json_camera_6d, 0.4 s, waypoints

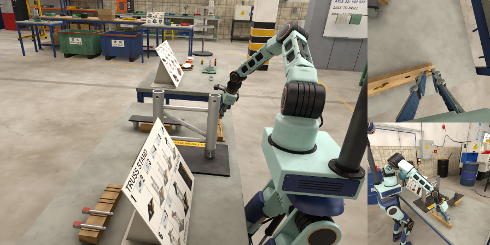R 213 -48 1534, -23 67 71, 6 -72 70, 19. Base. Camera 671, 4 -91 -42
{"arm": {"position": [0.213, -0.048, 1.534], "rotation": [-0.972, -0.200, -0.121, 0.061, -0.715, 0.696], "gripper": 0.019}, "base": [0.000, 0.000, 0.000]}

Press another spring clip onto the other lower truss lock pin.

{"arm": {"position": [0.210, -0.086, 1.509], "rotation": [-0.971, -0.209, -0.118, 0.071, -0.720, 0.691], "gripper": 0.001}, "base": [0.000, 0.000, 0.000]}
